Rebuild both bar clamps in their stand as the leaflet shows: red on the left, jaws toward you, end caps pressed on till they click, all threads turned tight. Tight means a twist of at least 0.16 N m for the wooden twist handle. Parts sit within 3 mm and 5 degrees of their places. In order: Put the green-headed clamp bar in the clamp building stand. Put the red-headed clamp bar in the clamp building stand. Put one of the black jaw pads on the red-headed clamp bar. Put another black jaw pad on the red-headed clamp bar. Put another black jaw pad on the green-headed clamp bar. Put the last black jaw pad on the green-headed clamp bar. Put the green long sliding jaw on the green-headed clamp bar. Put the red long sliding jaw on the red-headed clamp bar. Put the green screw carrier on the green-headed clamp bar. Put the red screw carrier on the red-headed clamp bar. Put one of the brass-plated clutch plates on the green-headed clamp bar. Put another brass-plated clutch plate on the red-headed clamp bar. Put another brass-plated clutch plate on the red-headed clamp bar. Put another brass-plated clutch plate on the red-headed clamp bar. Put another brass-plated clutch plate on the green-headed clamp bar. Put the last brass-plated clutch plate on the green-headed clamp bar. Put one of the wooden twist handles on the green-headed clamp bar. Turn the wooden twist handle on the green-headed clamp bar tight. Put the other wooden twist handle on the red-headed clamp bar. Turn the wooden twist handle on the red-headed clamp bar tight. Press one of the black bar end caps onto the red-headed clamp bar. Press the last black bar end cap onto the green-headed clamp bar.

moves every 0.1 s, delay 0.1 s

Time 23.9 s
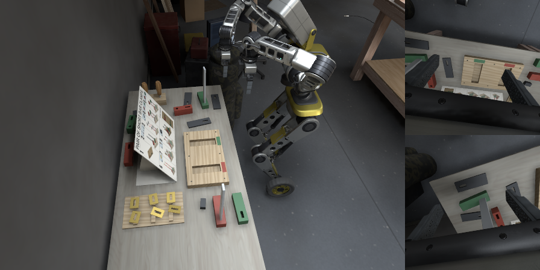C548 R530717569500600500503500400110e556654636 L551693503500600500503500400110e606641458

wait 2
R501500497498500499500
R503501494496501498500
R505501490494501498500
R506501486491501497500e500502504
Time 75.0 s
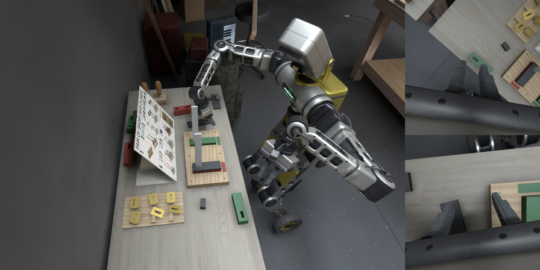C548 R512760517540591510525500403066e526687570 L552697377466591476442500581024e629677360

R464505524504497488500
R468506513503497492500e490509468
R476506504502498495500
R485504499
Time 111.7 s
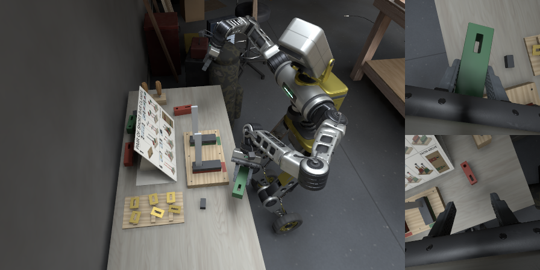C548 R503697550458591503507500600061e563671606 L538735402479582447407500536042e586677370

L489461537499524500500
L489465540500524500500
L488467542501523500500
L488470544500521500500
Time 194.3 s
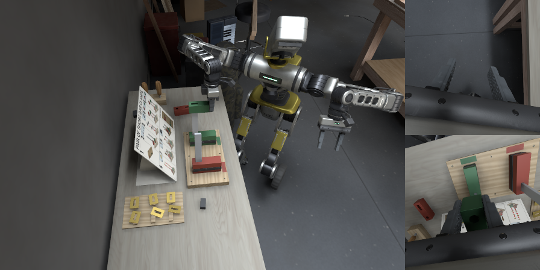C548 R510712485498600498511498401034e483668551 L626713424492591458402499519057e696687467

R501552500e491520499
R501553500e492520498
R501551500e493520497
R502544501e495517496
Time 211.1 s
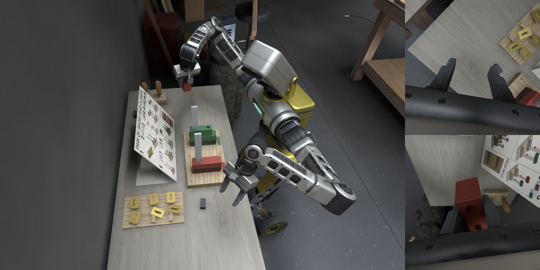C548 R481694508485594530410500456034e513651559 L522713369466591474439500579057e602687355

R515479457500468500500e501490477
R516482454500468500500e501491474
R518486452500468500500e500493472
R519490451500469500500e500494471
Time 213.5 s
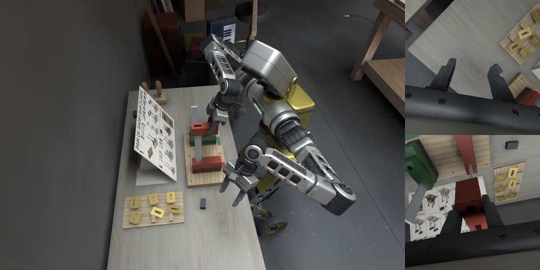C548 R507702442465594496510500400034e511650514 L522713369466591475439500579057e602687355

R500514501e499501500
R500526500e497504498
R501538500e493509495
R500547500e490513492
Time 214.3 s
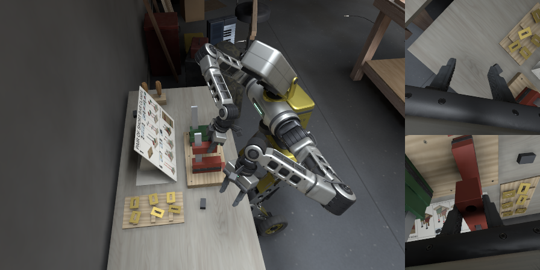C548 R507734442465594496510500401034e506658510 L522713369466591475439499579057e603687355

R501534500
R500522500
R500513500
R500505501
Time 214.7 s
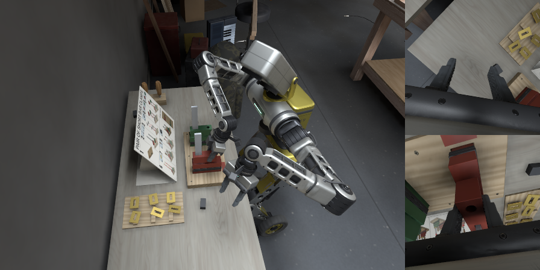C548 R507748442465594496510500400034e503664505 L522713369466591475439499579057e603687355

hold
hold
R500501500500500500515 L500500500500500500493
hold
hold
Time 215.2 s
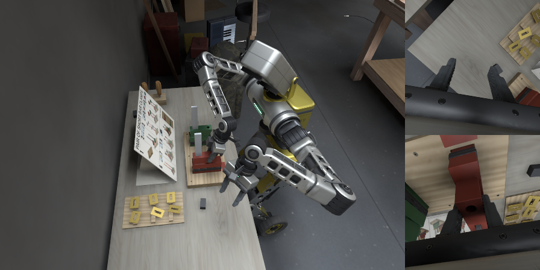C548 R507749442465594496510500401039e503665504 L522713369466591475439499579052e603687355

hold
R501495500 L496501502500502500500
R503487501 L489502505500505501500
R506477501 L478505510499510501500
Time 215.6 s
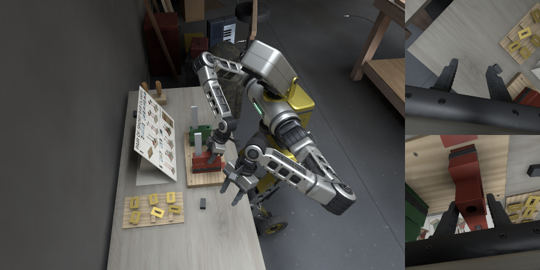C548 R507748442465594496510500401049e503665505 L522713369466591475440499580050e602687355

R509469501 L467510514498518502500
R507461503500505499500 L461514518498524504500
R502456506500512497500 L461516519499529505500
R497454513500520495500e509482516 L463517519499531505500
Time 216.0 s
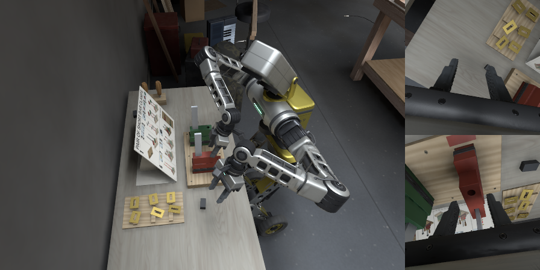C548 R510735442466594497507499400049e506659508 L509717375458589482461500592050e596684355

R494455521500527494500 L465517518499532505500
R492458527499530493500 L468516518500532506500e486502500
R490465531498532492500 L470516517501532506500e486502500
R489473533497532493500 L471517516501532506500e481503501
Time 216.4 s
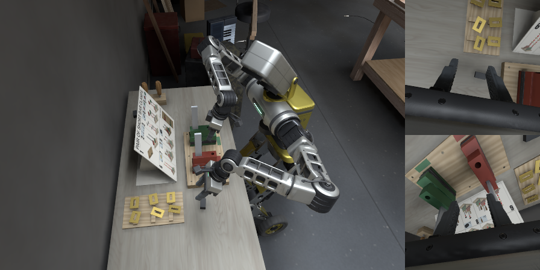C548 R508716451475597507471499404049e508652517 L494725383448586504507500600050e589684355

R488478533496532494500 L473517516502532505500
R488481533496532494500 L474518516502532505500
R488484532495533494500 L475519516503532505500
R488487531494533495500e504498536 L476521516504532505500
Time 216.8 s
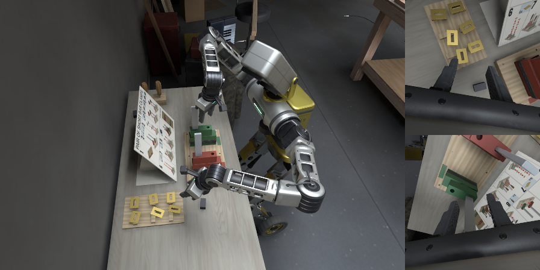C548 R503705465489599509430499429049e508650532 L482732390451582530552499585050e579686356

R488489531494532496500e506498537 L477522515504532504500
R488491530493532497500e507501537 L477525515503532504500
R487492530493532498500e508503538 L477529515504532503500
R486493530493531498500e510505537 L480534513504530503500
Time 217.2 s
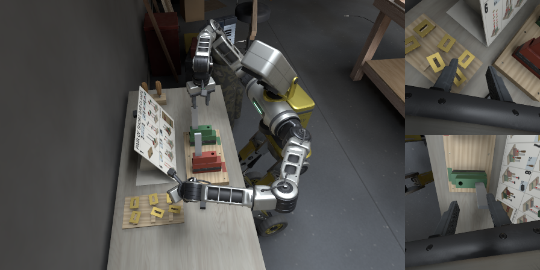C548 R498700478499600502404499471049e511650548 L472742397467577555585499552050e561694360

R486494529493531499500e512506536 L484536510504526502500
R486496529493531501500e513507535 L489533507503519501500
R486497530493531502500e511512535 L494524504502512501500
R485497532493532503500e508518535 L498515500500506501500
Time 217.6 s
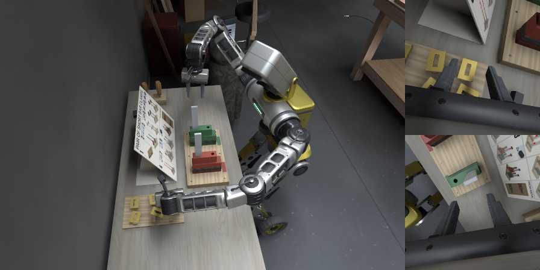C548 R492698491498600491402500518049e516652564 L465757402490572569599499516050e541706374

R484498533493532503500e507521534
R483500534494532504500e507523532
R483501535494533505500e506527529 L500500499500500501500
R482502536495533506500e508526527
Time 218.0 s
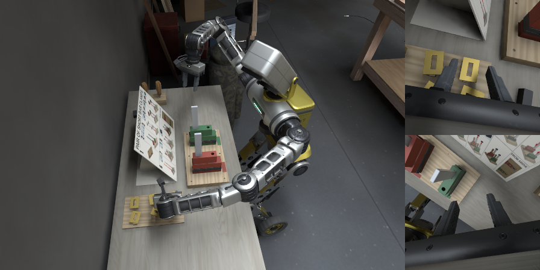C548 R485697506487598484421500562049e519661579 L464760402493572569599499510050e538709378

R481505539496532506500e509525524 L500500500500500500500
R480508541497532507500e508527522
R479513544497532507500e509529521
R480518543498530507500e511527519
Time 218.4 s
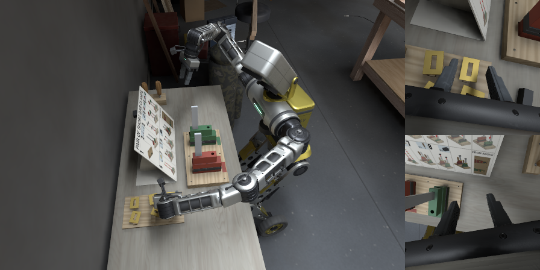C548 R477699523471595487460500592049e523673590 L464761402493572569600500510050e538709378

R483524539499527506500
R487526530500521505500
R492524517501513503500
R497516506501507502500
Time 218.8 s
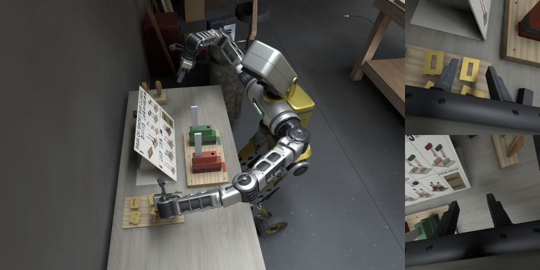C548 R470709539459591499499501600049e527685597 L464761402493572569600500510050e538709378

R500507501
hold
hold
L500507500500499500500
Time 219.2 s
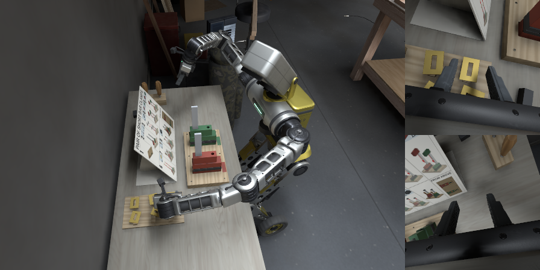C548 R469713541458591502505500600049e527687598 L464760402493572569600500510050e538709378

L500514500
L500519500
L500519501
L500516501
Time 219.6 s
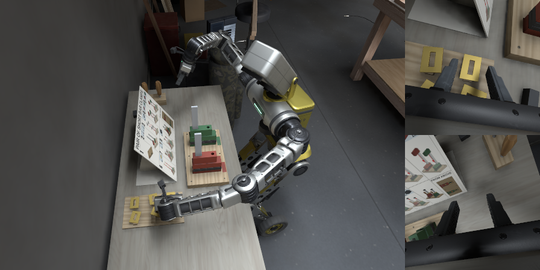C548 R469713541458591502505500600049e527687598 L464765402493572569599500511050e538711378

L500511500
L500505499
L500502500
hold
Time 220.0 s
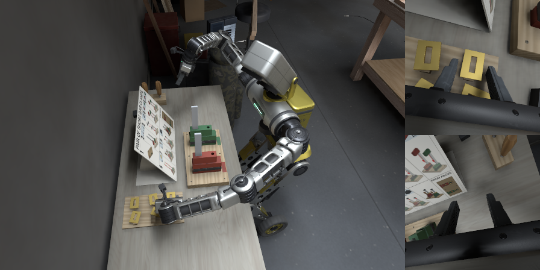C548 R469713541458591502505500600049e527687598 L464770402493572569599500511050e537714380

hold
L500500500500499500460
L500500500500499500460
L500500499500500500462
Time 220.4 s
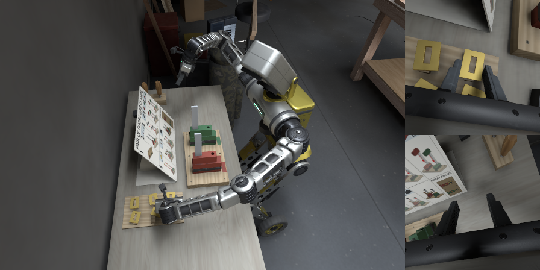C548 R469713541458591502505500600049e527687598 L464771402492572569599500511037e537714380

hold
L500498500
L500490501
L499479501500499500500
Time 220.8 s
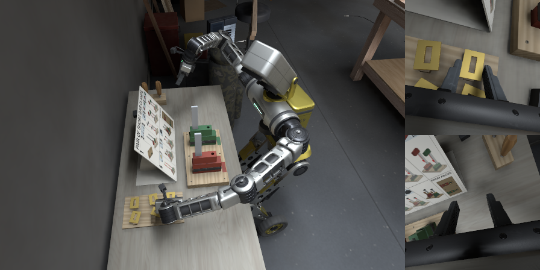C548 R469713541458591502505500600049e527687598 L464770402493572569599500511037e537714380

L497466503500495500500
L496455508500492500500
L497450515500489500500
L498450522500486500500e521469482
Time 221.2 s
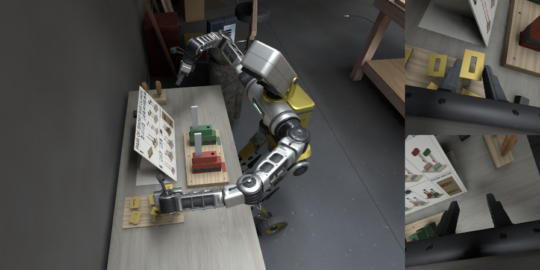C548 R469713541458591502505500600049e527687598 L463754405486572568598500520037e541707374

Re499503500 L500452527500483500500e521467484
L501454531500480500500e521468488
L502457533501477500500e520466492
L503458534501475500500e517461498
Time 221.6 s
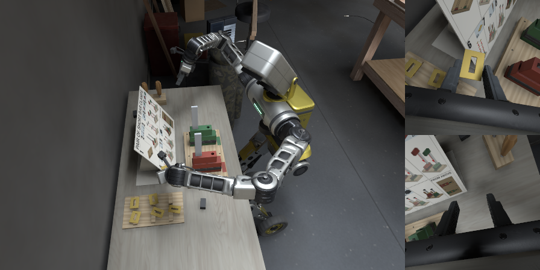C548 R469713541458591502505500600049e527688598 L463734417468572561589500546037e550693368

L506461533500473499500
L508464532500471499500
L512467530501471500500
L516470528501471500500
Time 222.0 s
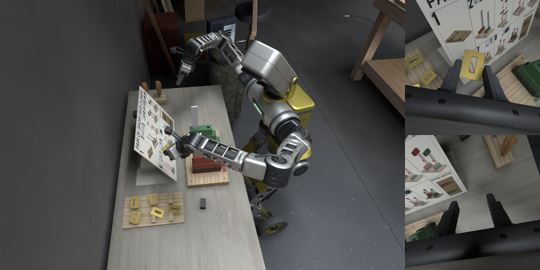C548 R469713541458591502505500600049e527688598 L466717431446572543563500577037e556673370

L520472528500471500500
R500500501 L525474529500471499500
L530476530501472499500e518456547
L533480531501474500500e511474535
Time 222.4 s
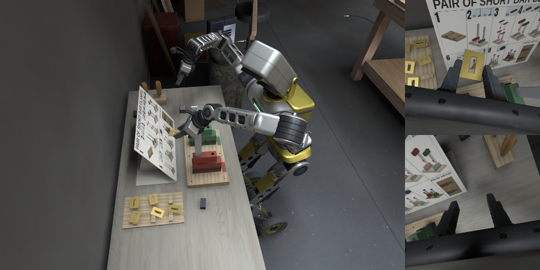C548 R469713541458591502505500600049e527688598 L476706443433572518526501597037e565647388

L534485533501478500500e502485528
L533491534500483500500e494492523
L529497531500487500500e488497518
L521505522501491500500e486501513
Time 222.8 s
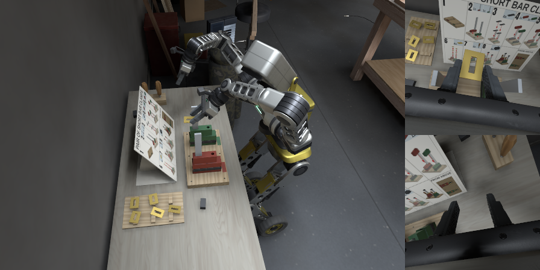C548 R469713541458591502505500600049e527687598 L490700458430572497497501600037e567638401

L512507513501495500500e488503507
L505505506
hold
hold
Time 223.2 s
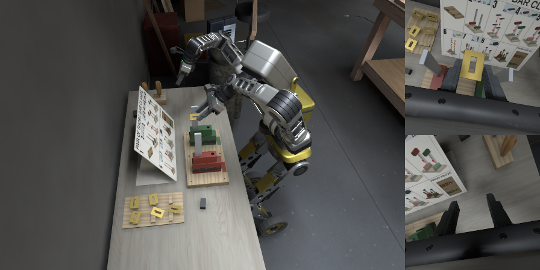C548 R469713541458591502505500600049e527688598 L495702463430572493490500599037e562639405

hold
hold
Le492506494
Le487511490
L499500501e486512491
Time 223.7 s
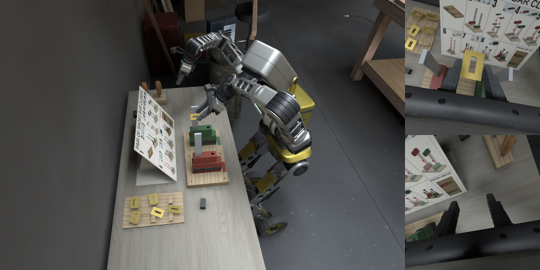C548 R469713541458591502505500600049e527687598 L495702463431572493490500600037e561640404

L499499507e485509499
L498499515e487504509
L497500523
L497500529e484502525
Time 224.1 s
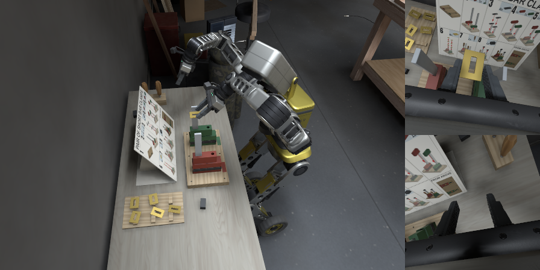C548 R469713541458591502505500600049e527687598 L494702467431572493490500600037e555643404

L497499532500499500500e477509524
L496500531501499500500e475514522
L497503523e482511517
L498505515
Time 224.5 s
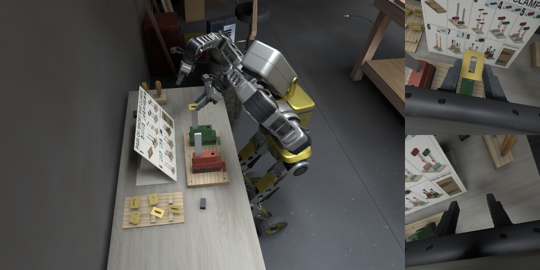C548 R469713541458591502505500600049e527688598 L493702480431572493489500599037e546647414

L499505507
L500505502
L500505500
L500504500
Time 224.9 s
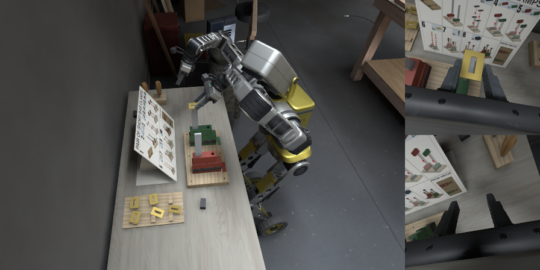C548 R469713541458591502505500600049e527688598 L492704483431572493489499599037e544648418

L500503500
L500503500
hold
L500501500
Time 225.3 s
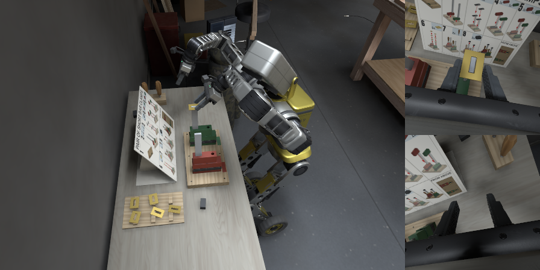C548 R469713541458591502505500600049e527688598 L492706483431572493489499599037e543649418

hold
hold
L500508500
L500518500
L501531500
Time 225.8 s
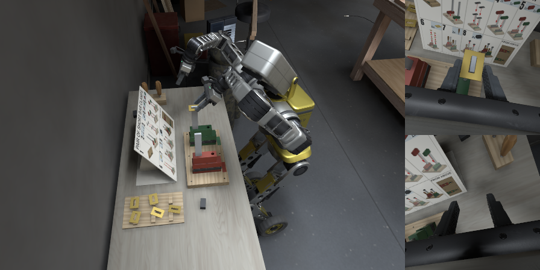C548 R469713541458591502505500600049e527688598 L492708483431572493489499599037e543649418

L501541500
L501548500
L500548500
L500541500e488513514
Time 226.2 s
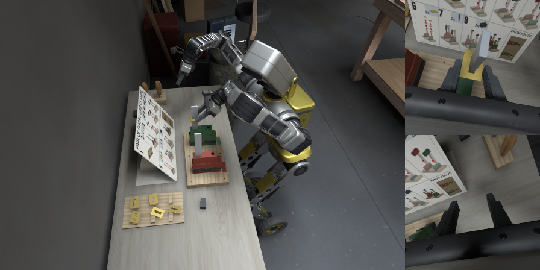C548 R469713541458591502505500600049e527688598 L493726483431572493489500599037e537654422

L501532500
L501521500
L501513500
L501506500
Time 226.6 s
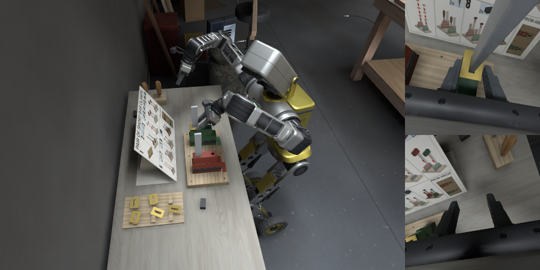C548 R469713541458591502505500600049e527687598 L493739483431572493489499599037e533659426

hold
hold
L500500500500500500527
hold
hold
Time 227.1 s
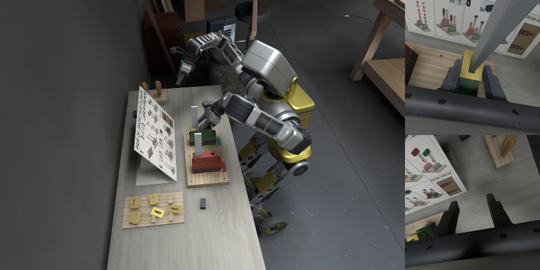C548 R469713541458591502505500600049e527687598 L493740483431572493489499599049e532660427

L500500500
hold
Le494510493
Le487522487
Le485528485
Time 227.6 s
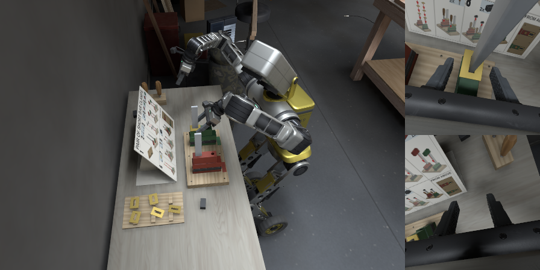C548 R469713541458591502505500600049e527688598 L493740483431572493489499599064e531662426

Le486529487
Le487529488
Le488531490
L503495501
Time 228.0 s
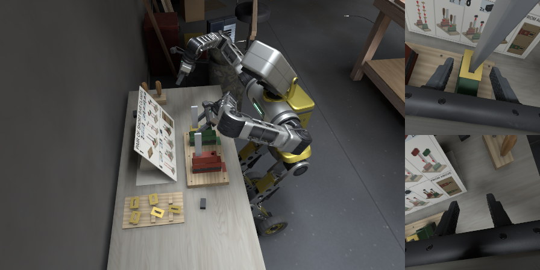C548 R469713541458591502505500600049e527688598 L493740483431572493489499599064e525674420

L508488501e500502498
L514479501
L518471502
L513462501
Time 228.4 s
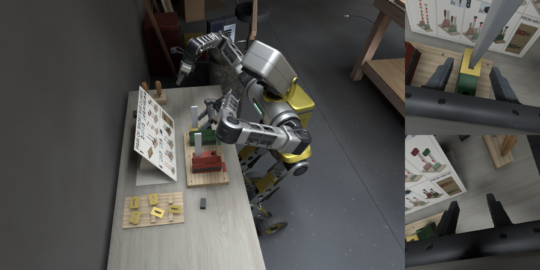C548 R469713541458591502505500600049e527688598 L496735483431572493489499599064e524677418

L504455499499501500500
L497450496
L494448493500501500500
L491449488
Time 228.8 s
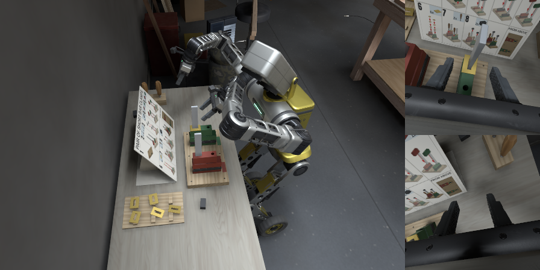C548 R469713541458591502505500600049e527688598 L499716483431572493490500600064e528669415

L488451483500501500500
L485454479500502500500
L482457475500502500500
L479462470500502500500
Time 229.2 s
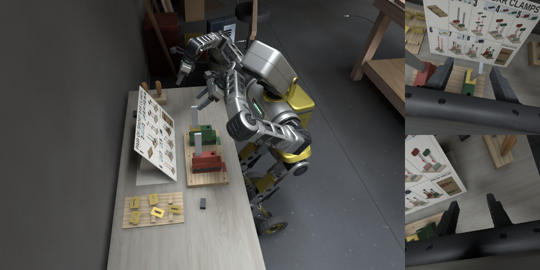C548 R469713541458591502505500600049e527688598 L494695476431572495492500600064e534663407

L477466466
L475472462500502500500
L473478460500502500500
L471484458500502500500
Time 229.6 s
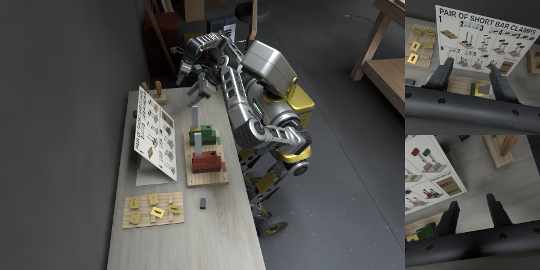C548 R469713541458591502505500600049e527688598 L484680461431572497495500600064e539662397

L470488458500502501500
L470494457500502501500
L471499456500502500500
L471504456500502500500
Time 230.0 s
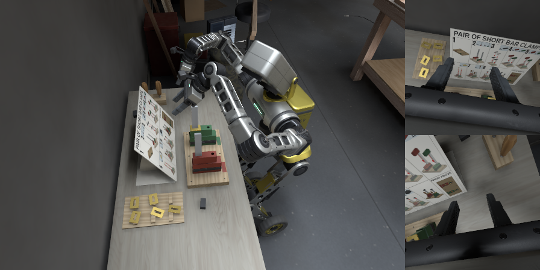C548 R469713541458591502505500600049e527688598 L471674443431572499498500600064e541667388

L470508456500502501500
L471513457500502500500
L472517458500502500500
L473521460500502501500
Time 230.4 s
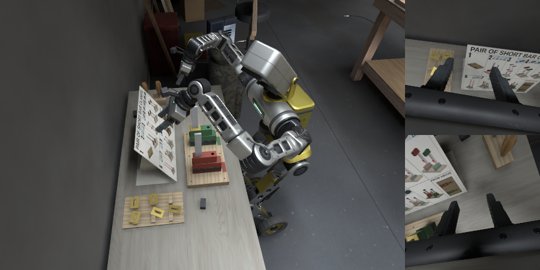C548 R469713541458591502505500600049e527688598 L458678424431572502502499600064e542674381

L473525461500502501500
L474529463500502500500
L476532465500502500500
L478535467500502501500
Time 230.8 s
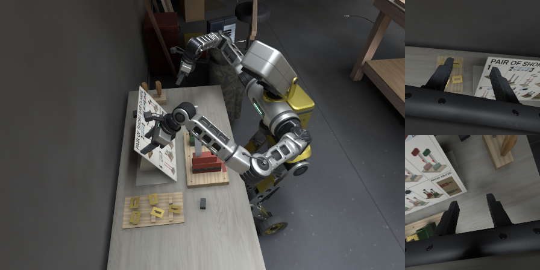C548 R469713541458591502505500600049e527688598 L447688407431572504505499600064e542682377

L479537469500502501500
L481541472499502500500
L482543476500502500500
L484545478500502501500
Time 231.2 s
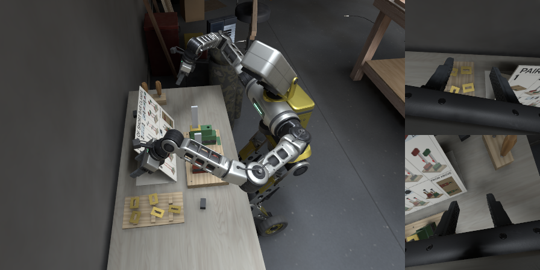C548 R469713541458591502505500600049e527688598 L437705393431572506508500600064e541691376

L486547480
L489549482500501500500
L490550486500502500500
L492551489
